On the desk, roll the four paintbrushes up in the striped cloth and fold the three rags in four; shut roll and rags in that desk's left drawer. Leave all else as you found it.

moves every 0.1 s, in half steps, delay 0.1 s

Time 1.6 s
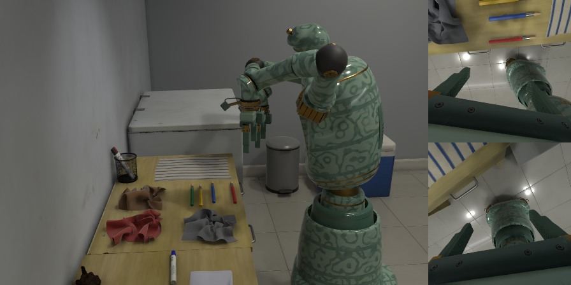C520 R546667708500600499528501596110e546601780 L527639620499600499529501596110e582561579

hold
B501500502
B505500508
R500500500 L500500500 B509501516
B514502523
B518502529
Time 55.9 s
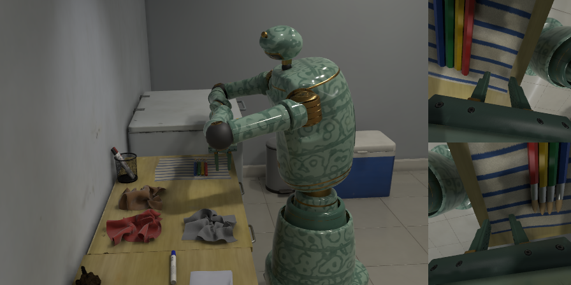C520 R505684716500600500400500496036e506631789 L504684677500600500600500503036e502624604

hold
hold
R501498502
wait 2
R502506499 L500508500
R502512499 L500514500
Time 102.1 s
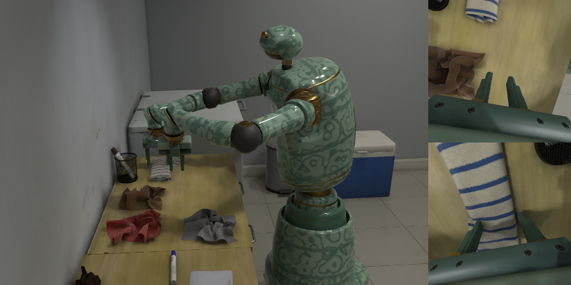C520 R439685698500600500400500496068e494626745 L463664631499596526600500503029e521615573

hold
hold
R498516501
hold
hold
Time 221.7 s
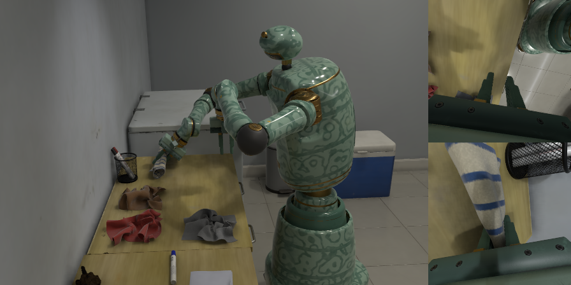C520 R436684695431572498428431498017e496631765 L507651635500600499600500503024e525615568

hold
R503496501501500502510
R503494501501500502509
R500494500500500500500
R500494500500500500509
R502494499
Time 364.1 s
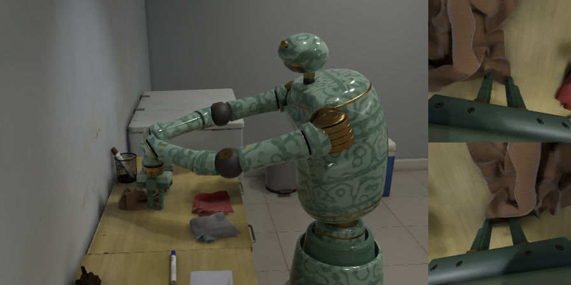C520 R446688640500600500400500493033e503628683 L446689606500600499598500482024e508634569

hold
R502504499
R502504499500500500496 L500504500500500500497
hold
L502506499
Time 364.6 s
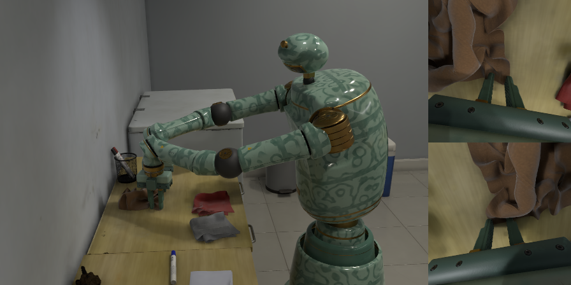C520 R446688639499600500400499493026e503628683 L446689606500600499598500482022e508634569

R501506502
R501506502499500498497 L502506499500500500497
hold
R502504499502500499496 L500504500500500500497
L500506500
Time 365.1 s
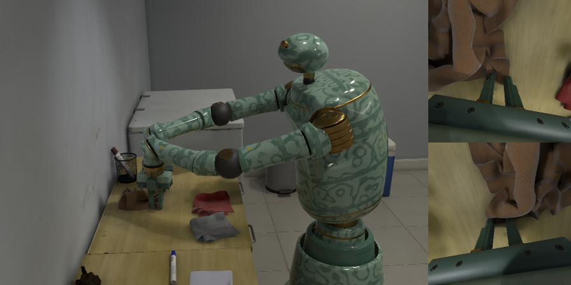C520 R446688640500600500400500494020e503628684 L447689606500600500598500482017e508634568

R502506499500500500496 L500506500499500498497
hold
R501506502500500500497 L502504499500500500496
hold
R500504500502500499496 L501506497500500500497
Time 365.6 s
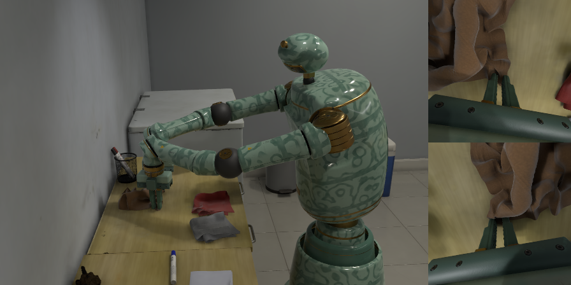C520 R446688639499600500400499494013e503628684 L447689606500600499598500482010e508634569

L500506500
R501506502499500498497 L500506500500500500503
hold
R501506502500500500504 L502506499500498500497
hold
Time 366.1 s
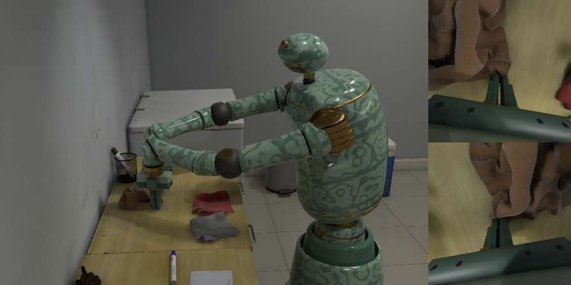C520 R446688639500600499400500494003e503628683 L446689606500600500598500482005e508634568

R500506500502500499500 L500506500499500498504
hold
R501506502500500500497 L500506500500500500497
hold
hold
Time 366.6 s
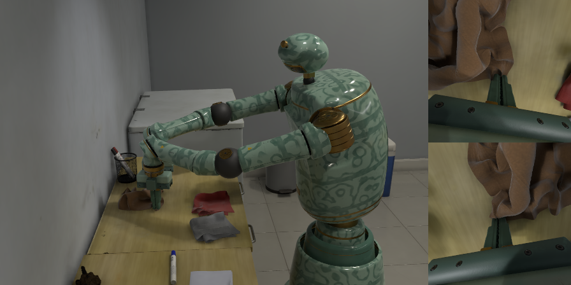C520 R446688640500600499400500494002e503628684 L446689606500600500598500483002e508634569

L502506499500500500504
hold
R502506499502500499504
hold
hold
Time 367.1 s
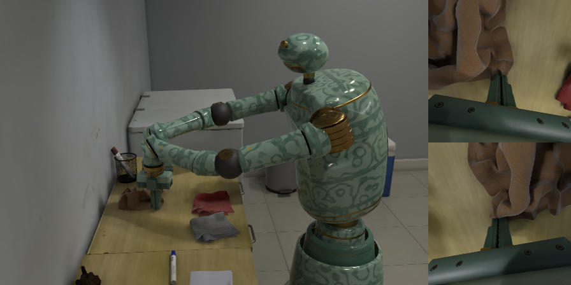C520 R446688639500600500400500494002e503628683 L446689606499600500598500483002e508634568

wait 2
R503496501 L502496499
R504486502 L502486499499498498500
R504476502 L503478501501496497500
R506472501 L506474501502496499500
R507472500 L504472500
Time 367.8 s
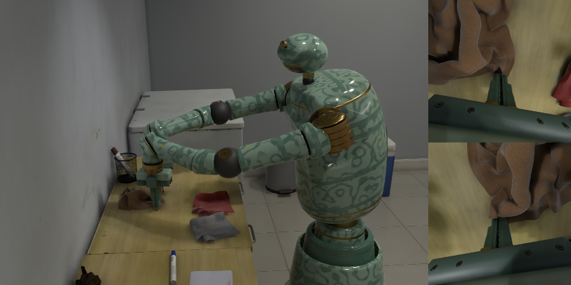C520 R446685640500600500400500494002e503627685 L447686606501600500599499484002e508633568

R509472499 L505470497500496500500
R511464503 L510464496
R514458503 L513458499500496500500
R515452505 L515454498499494498500
R516450507500502500500 L517450497499494498500
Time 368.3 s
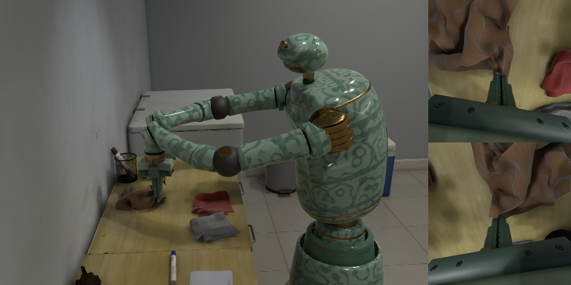C520 R449675640500600500400500494002e502623689 L449676606500600500599500488002e507630564

R519450505 L518450498502494499500
R518450506 L517450497502494499500
R518450506 L517450497499494498500
R518450506501502497500 L517450497499494498500
R520450506 L520452497
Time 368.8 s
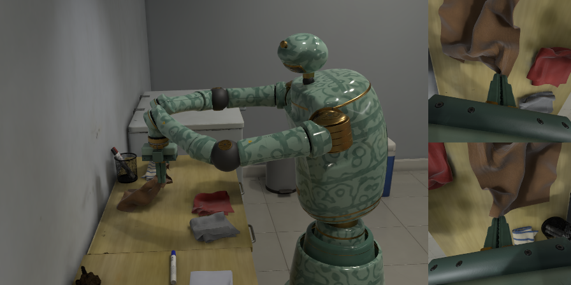C520 R453662642500600500400500495002e502615695 L453662605500600500600500494002e506624559

R522450505 L521452496500496500500
R525452506500500500500 L524450497500494500500
R529454505 L529452498
R533456508 L533456496499498498500
R535454507 L535456495499498498500
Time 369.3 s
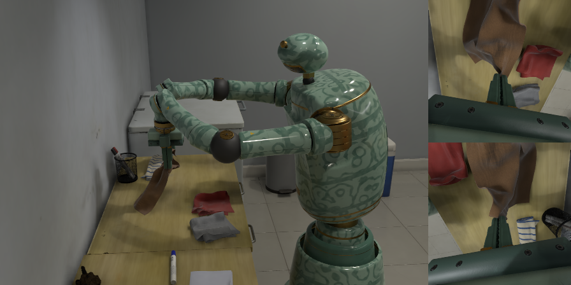C520 R460649644500600500400500496002e503607700 L459649604500600500600500498002e506615553

R535454507 L536454497499496498500
R534456505 L536456497
R535456507499502498500 L536456497502498499500
R536456506 L536454497502498499500
R536454506 L537454496499496498500
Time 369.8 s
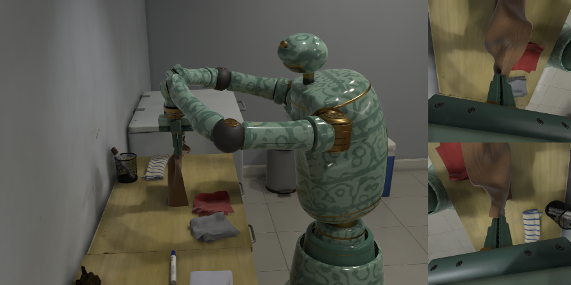C520 R469637646500600500400500496002e505598706 L468637603500600500600500500002e508605547

R536454506500500500500 L536456497
R535454507 L536456497500496500500
R532460506 L533458496
R520474502 L520474497
R507490500 L507492500e500500500
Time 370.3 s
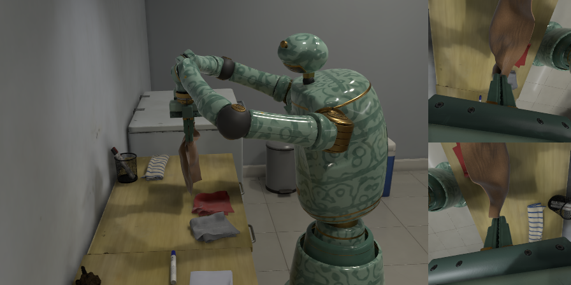C520 R478625647500600500400500496002e509588711 L477626602500600500600500503002e511594542

hold
L500500500
hold
hold
hold
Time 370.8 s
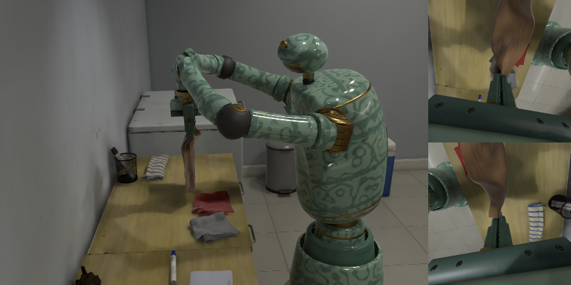C520 R478625647500600500400500496002e509587711 L478626602500600500600500503002e511594542

hold
hold
hold
hold
hold
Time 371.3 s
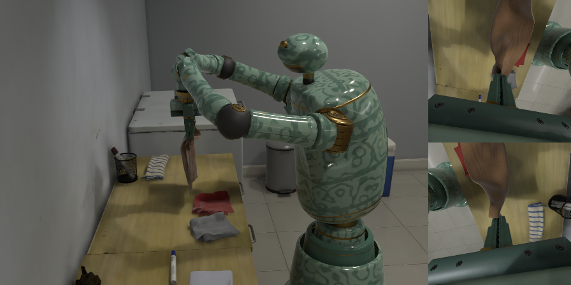C520 R478625647500600500400500496002e509587711 L477626602500600500600500503002e511594542

hold
hold
hold
hold
hold
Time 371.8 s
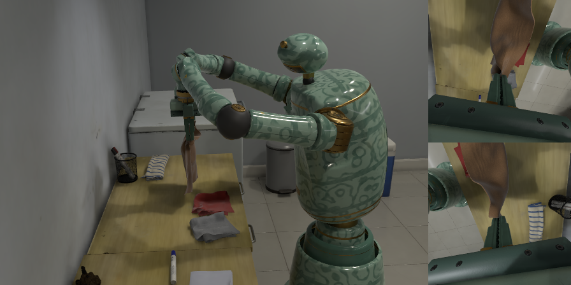C520 R478625647500600500400500496002e509587711 L477626602500600500600500503002e511594542

hold
B500498500
B500490500
B500476500
B500462501
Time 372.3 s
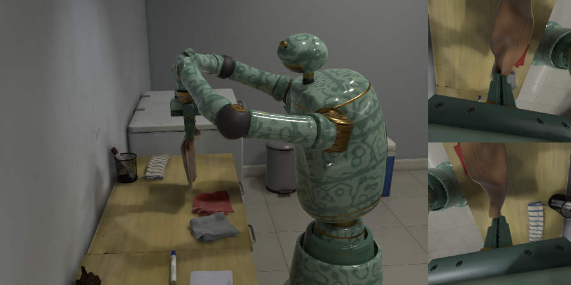C520 R478625649500600501400500496002e509587713 L477626605500600500600500503002e511594544

B500452501
B500447500
B500448500
B500455501
B500465501
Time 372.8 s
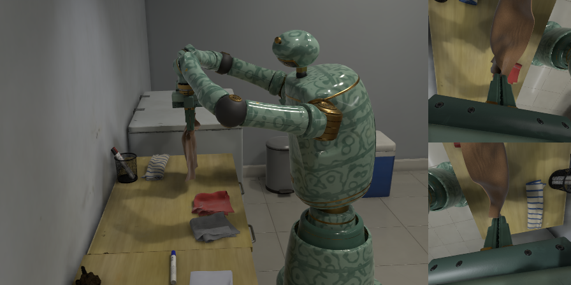C520 R477625677500600500400500496002e508587737 L477626632500600500600500503002e510594569

B500479500
hold
hold
hold
hold
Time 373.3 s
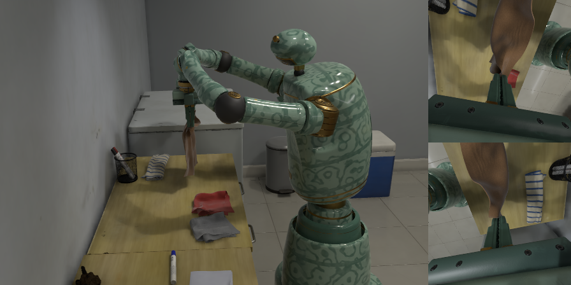C520 R477625683500600500400500496002e508587747 L476626638500600500600500503002e510594579

hold
hold
hold
hold
L502498499
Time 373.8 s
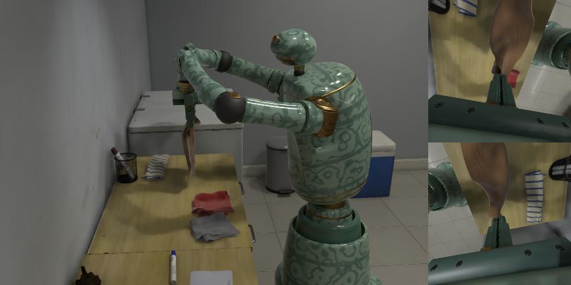C520 R477625684500600500400500496002e508587747 L476626639500600500600500503002e510594579

R502498503 L501498494
R501498506 L503498493
R502498508 L503500493
R501500506 L501500494
R501500506 L501498494
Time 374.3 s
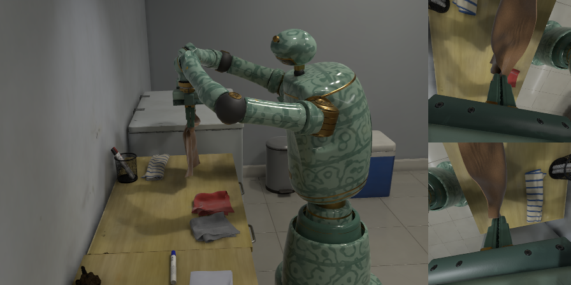C520 R477625685500600500400500496002e508587748 L477626637500600500600500503002e510594578

R501500506 L501498494
R503498505 L501498494
R503498505 L503500493
R501498506500502500500 L503500493
R501498506 L501498494
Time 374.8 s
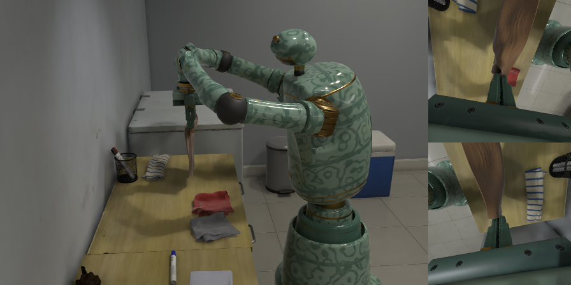C520 R477625687500600500400500496002e509587750 L477626636500600500600500503002e511594576

R501498506 L501498494
R501498506 L503498493e506488491
R501500506 L503498493e508484490
R502498499 L501498502e500502500
L499500503e496510505
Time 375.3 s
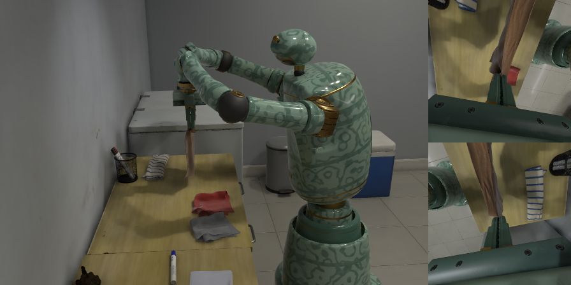C520 R477625688500600500400500497002e509587751 L477626635500600500600500503002e512592575

hold
hold
hold
hold
hold
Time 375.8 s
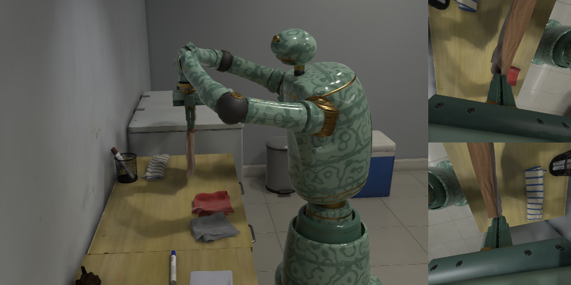C520 R477625687500600500400500497002e509587751 L477626635500600500600500503002e511593575

hold
hold
hold
hold
hold
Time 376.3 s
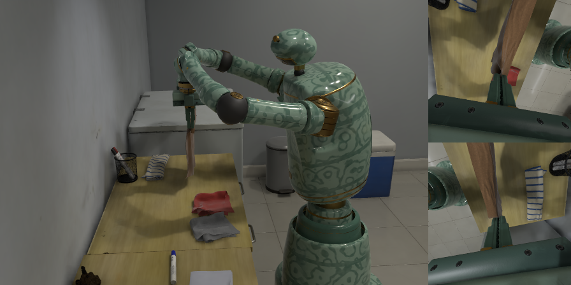C520 R477625687500600500400500497002e509587751 L477626635500600500600500503002e511593575

R522500501 L523498500
R543500502501500497500 L545500500499500498500
R552498501 L552498501500500496500
R551500499501500497500 L552500501
R549502500500500496500 L549500500500500496500
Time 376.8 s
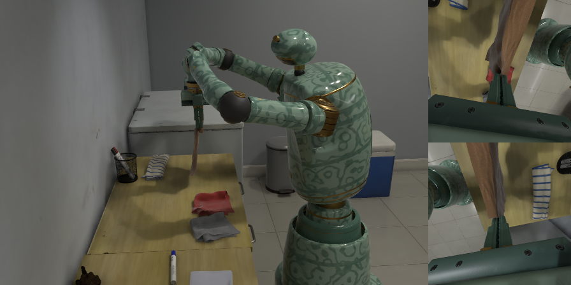C520 R486625688501600500400501497002e511586753 L485626635502600500600498503002e513592573

R549500500500500496500 L550500502500500496500
R552498501500500496500 L552500501500500496500
R551498499500500496500 L549498500500500496500e506500487
R549500500500500496500 L549498500500500496500
R549500500 L550500502500500496500
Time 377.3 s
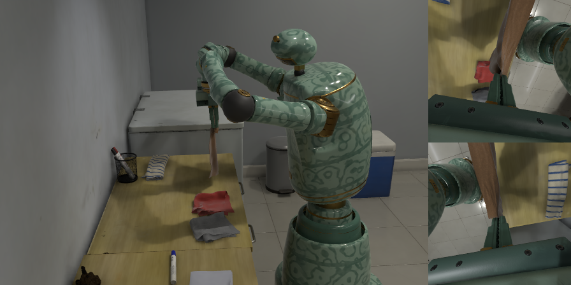C520 R499625688504600500400504497002e513583757 L499626636505600500600495503002e515590569

R549500500501500497500 L550500502
R551500499500500496500 L552500501500500496500
R549500500501500494500 L549500500
R549502500 L548502501500500496500
R549504500500500496500 L548504501
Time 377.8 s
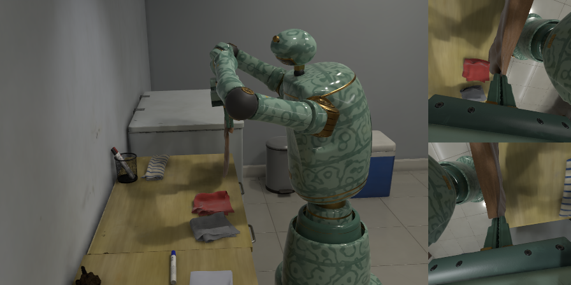C520 R512626688508600501400508497002e516581759 L512626636507600500600493503002e517588566

R547504499 L548506501500500496500
R545506500500500496500e499504503 L548506501
R545508500 L547508499500500496500
R542512500500500496500 L542512500
R536516501 L536516501501500497500
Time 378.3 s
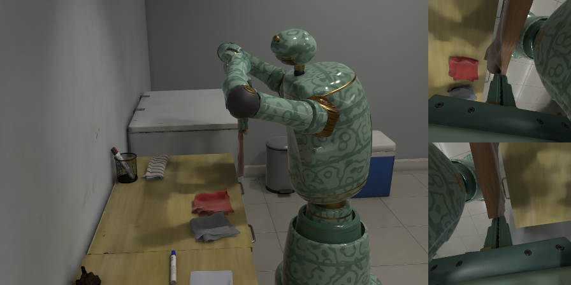C520 R525628688510599500401510497002e517580760 L525629636511599500599489502002e519586565

R526524500 L524524501501500497500
R516532499 L514530501
R507538500 L507536500
R503542501 L503542501
R500542500 L502544499
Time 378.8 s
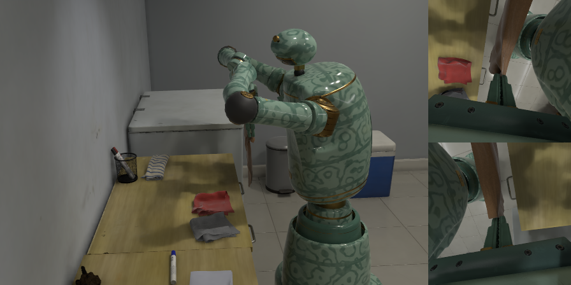C520 R530637688512599500401512497002e515584760 L529637637512599500599488502002e517591565

R500540500 L502540499
R502524499 L502524499
hold
hold
R501500502
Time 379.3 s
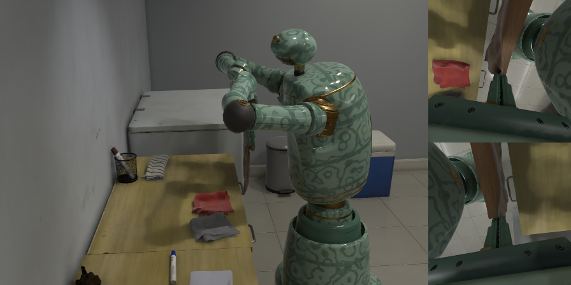C520 R530643688512599500401512497002e513589760 L530644637512599500599488502002e516597565

hold
hold
hold
hold
hold
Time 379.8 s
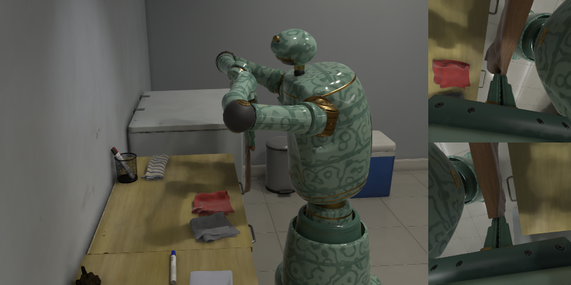C520 R530643688512599500401512497002e513590760 L530644637512599500599488502002e516597565

hold
hold
hold
R481506500 L481506500
R462512500501500502500 L462512500501500502500
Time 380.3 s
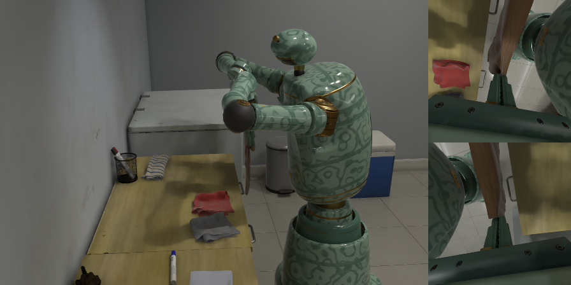C520 R529644688512599500401512497002e513590760 L529644637512599500599488502002e516597565

R455516500 L453516501
R455514500500500504500 L453516501500500504500
R455514500 L455514500
R455514500500502504500 L457514498500500504500e497522502
R455516500 L455516500500500504500e496526500
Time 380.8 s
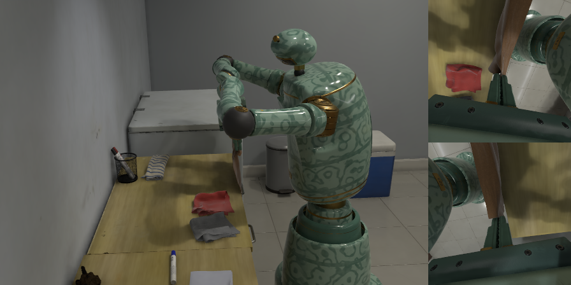C520 R517648688510600501401510497002e511594760 L517648636510599500599490502002e515601564

R455516500499500503500 L455514500500500504500e496520505
R458514500499500503500 L455514500e496518505
R457514498499500506500 L455514500500500504500e496518505
R455516500 L455514500e496518505
R453514501500500504500 L455514500500500504500e495518508
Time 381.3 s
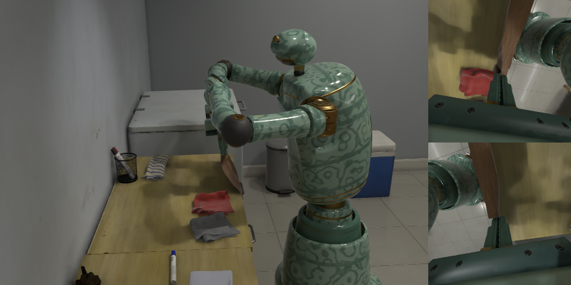C520 R504652688507600500400507497002e510599760 L504653636507600500600493502002e514607565

R455514500 L455514500
R454514498 L453514501499500503500
R452512499499500503500 L453514501500500504500
R453514501500500504500 L453514501
R455514500500500504500 L455512500
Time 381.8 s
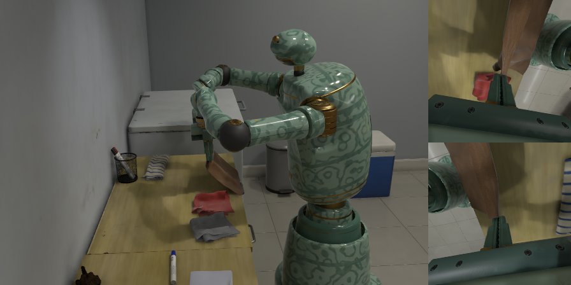C520 R491656687505600500400505497002e508604758 L491657636505600500600495502002e512612568

R454514498 L452514499500500504500
R452512499499500503500 L452514499
R453514501500500504500e494524487 L453514501
R455514500 L453512501500498504500
R455514500499500503500 L453514501e494522520
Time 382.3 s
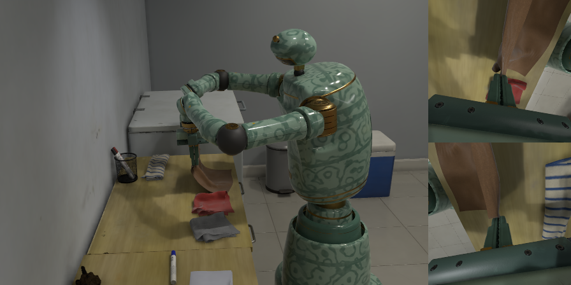C520 R478661687503600501400503497002e506609754 L478661635503600500600497502002e511616572

R454514498499500503500 L454514498500500504500e494524520
R453514501500500504500 L452514499
R453512501 L452512499500500504500
R458512500500500504500 L456512501
R474508500 L474508500499500503500
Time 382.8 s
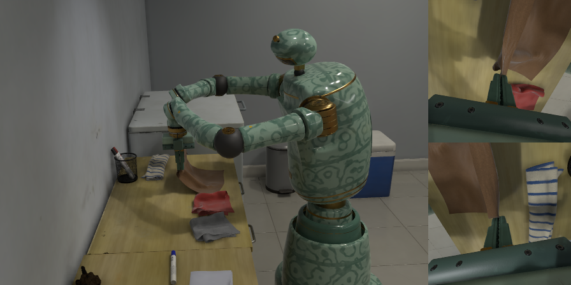C520 R465665687501600501400501497002e504613748 L465665635501600500600499502002e509621578

hold
hold
hold
hold
R513500499499502503500 L509500499500502504500
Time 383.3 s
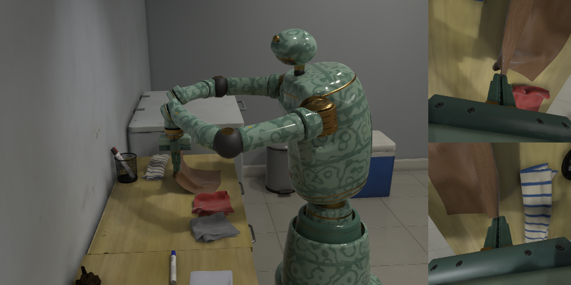C520 R463665687500600501400500497002e504614747 L462666635500600500600500502002e508622580

R524500497499504506500 L518500498500504507500
R531500497500506507500 L522500498500506507500
R531500497500506507500 L521500499500506507500
R529500498500506507500 L521502499501504506500
R529502498500504507500 L521502499501504506500
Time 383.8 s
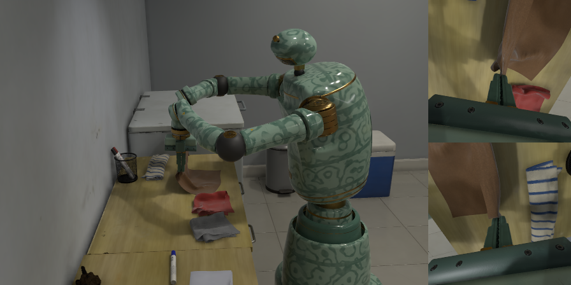C520 R469666686494600500400494502002e505614751 L467666635494600500600506498002e510623576

R529504498500504507500 L522502498500506507500
R531506497501506506500 L522504498500506507500
R531508497501506506500 L522510498500506507500
R531512497500506507500 L522514498500506507500
R534516498500506507500 L522518498500506507500
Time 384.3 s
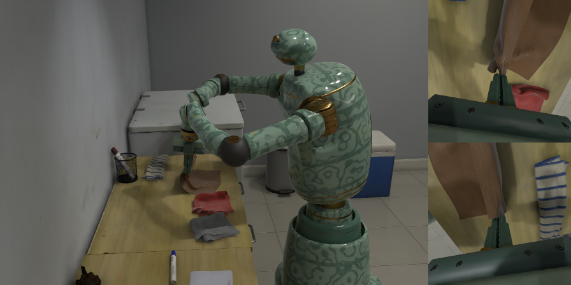C520 R477668686487599501401487506002e506614754 L472668634487599501599513493002e513625571

R534518498501506509500 L522518498501506506500
R533520496502506508500 L522520498502506508500
R534520498502506508500 L522520498501506509500
R533518496500506507500 L522520498501506509500
R531520497500506507500 L522520498501506509500
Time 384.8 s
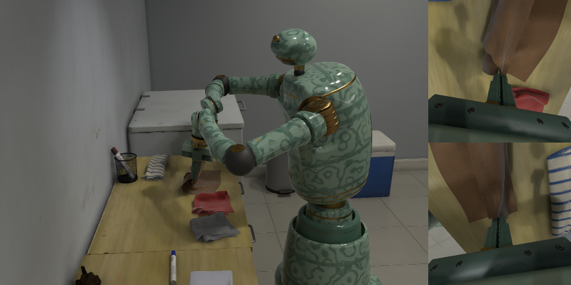C520 R486673685479598503403479512002e507615755 L478674634479598503597521488002e516630566

R529522498501504506500 L520520497501504506500
R525522499501502506500 L518520498500504504500
R522520498501504506500 L516522499500504504500
R522520498501504506500 L516522499501504506500
R522520498500504504500 L513522499501504506500e515526493
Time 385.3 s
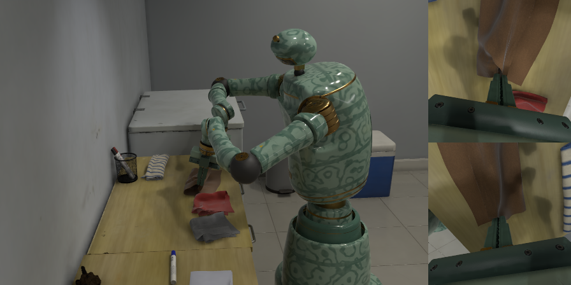C520 R493679684474596504405473516002e507618755 L483680633474597504595526484002e520636563

R521522499500504504500 L513522499500504504500e515526493
R521522499500504504500 L513522499500504504500
R521520499500502504500 L514518501500504504500
R513512499502502503500 L511510498500502504500
L504504500
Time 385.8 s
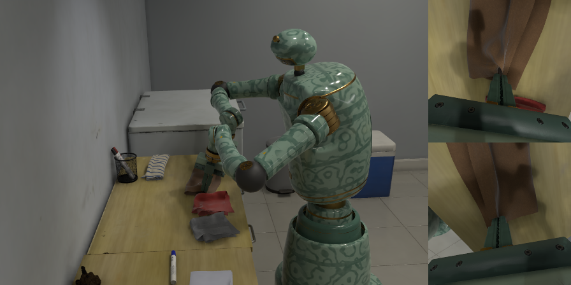C520 R498685684470595506407469519002e506621753 L486686633470595506593531481002e524642561

R500498500500500500500
hold
hold
hold
R504502500498500497500 L502500499500500496500
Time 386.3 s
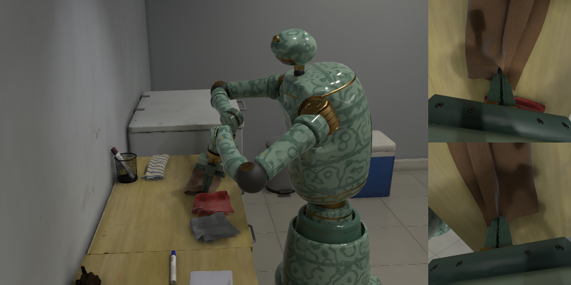C520 R498685684470595506407469519002e506621752 L486686633469595506593531481002e524642561

R506504499499500494510 L502502496498500492510
R506504499499500494506 L502502496499500494506
R504502500499500494500 L503502498500500496505
R503500501500500496505 L503502498500500496500
R504500500500500496508 L503502498499500494506
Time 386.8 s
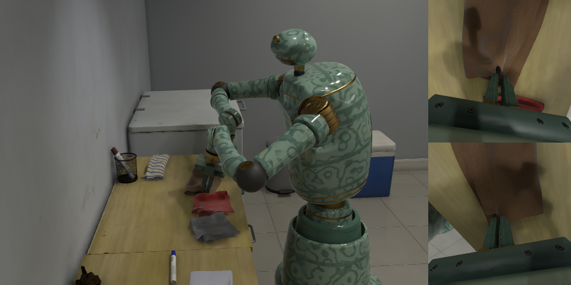C520 R499686684475597505405474519006e507622753 L487687632474597505595526481013e524642561

R509502499498500489500 L508500498497500488500
R513502499496500482500 L515500498497500483500
R515500498495500480500 L517500497496500482500
R517500497496500482500 L517502497495500480500
R514502496498500485500 L514500496497500483500
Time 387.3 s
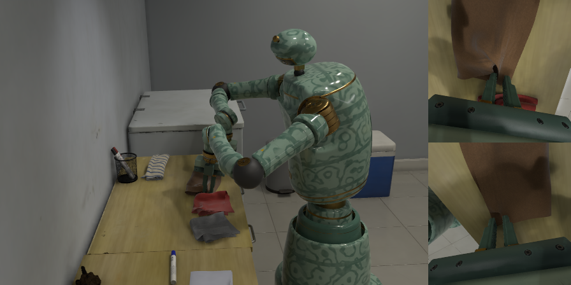C520 R502687684488599502403487519014e507623754 L490687632488599502597513480014e522639562

R511502498498500489503 L512500497498500489503
R511500498498500492500 L511500498498500492500
R511500498498500492500 L511500498499500494500
R511500498498500492500 L511498498499500494500
R511496498499500494500 L511496498499500494500
